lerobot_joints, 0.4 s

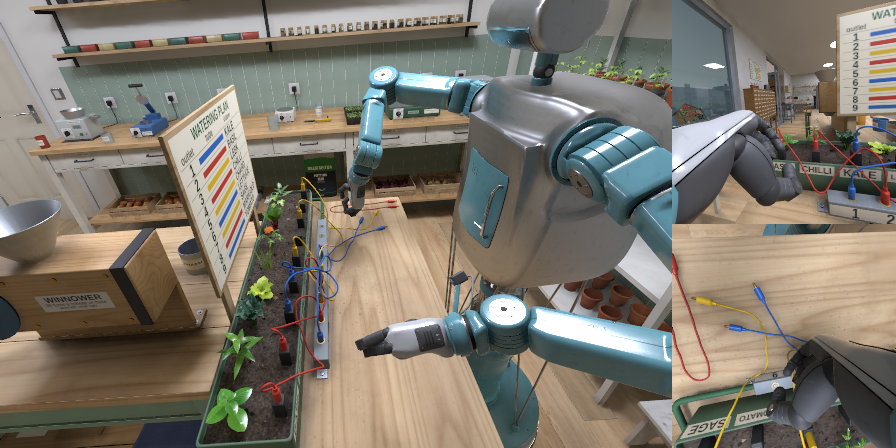R joints 104 37 -125 115 61 -69 -40, 466 -249 130, 60 -61 -52, -22 49 -84, 11, tips 17 29 107, 18 65 108, 6 44 74. L joints -28 70 -1 130 -28 -35 133, 443 334 171, 63 -43 -65, -76 -50 -41, 12, tips 17 -28 106, 17 -66 108, 6 -44 74. Torso joints 381. Base. Camera 481 696 652, 1 -84 -54, -100 3 -7
{"right_j1.pos": 104.4, "right_j2.pos": 36.8, "right_j3.pos": -124.6, "right_j4.pos": 115.1, "right_j5.pos": 61.3, "right_j6.pos": -69.3, "right_j7.pos": -40.0, "right_grip.pos": 11, "right_thumb_x.pos": 17.2, "right_thumb_y.pos": 28.6, "right_thumb_z.pos": 106.6, "right_index_x.pos": 17.6, "right_index_y.pos": 65.1, "right_index_z.pos": 107.9, "right_middle_x.pos": 5.7, "right_middle_y.pos": 43.7, "right_middle_z.pos": 74.2, "left_j1.pos": -28.1, "left_j2.pos": 69.7, "left_j3.pos": -0.8, "left_j4.pos": 129.7, "left_j5.pos": -28.1, "left_j6.pos": -34.7, "left_j7.pos": 133.2, "left_grip.pos": 12, "left_thumb_x.pos": 17.2, "left_thumb_y.pos": -27.9, "left_thumb_z.pos": 106.3, "left_index_x.pos": 17.4, "left_index_y.pos": -65.7, "left_index_z.pos": 107.7, "left_middle_x.pos": 6.0, "left_middle_y.pos": -43.9, "left_middle_z.pos": 73.9, "t1.pos": 380.6, "forward.pos": 0.0, "left.pos": 0.0, "turn_left.pos": 0.0}

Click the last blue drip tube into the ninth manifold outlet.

{"right_j1.pos": 100.6, "right_j2.pos": 37.4, "right_j3.pos": -121.7, "right_j4.pos": 96.6, "right_j5.pos": 96.8, "right_j6.pos": -75.1, "right_j7.pos": -79.1, "right_grip.pos": 11, "right_thumb_x.pos": 17.2, "right_thumb_y.pos": 28.3, "right_thumb_z.pos": 106.8, "right_index_x.pos": 16.9, "right_index_y.pos": 64.9, "right_index_z.pos": 108.0, "right_middle_x.pos": 5.6, "right_middle_y.pos": 43.8, "right_middle_z.pos": 74.3, "left_j1.pos": -28.1, "left_j2.pos": 69.7, "left_j3.pos": -0.8, "left_j4.pos": 129.7, "left_j5.pos": -28.0, "left_j6.pos": -34.8, "left_j7.pos": 133.2, "left_grip.pos": 13, "left_thumb_x.pos": 16.8, "left_thumb_y.pos": -27.3, "left_thumb_z.pos": 106.4, "left_index_x.pos": 17.1, "left_index_y.pos": -65.7, "left_index_z.pos": 107.6, "left_middle_x.pos": 5.7, "left_middle_y.pos": -44.0, "left_middle_z.pos": 73.2, "t1.pos": 380.5, "forward.pos": 0.0, "left.pos": 0.3, "turn_left.pos": 0.0}
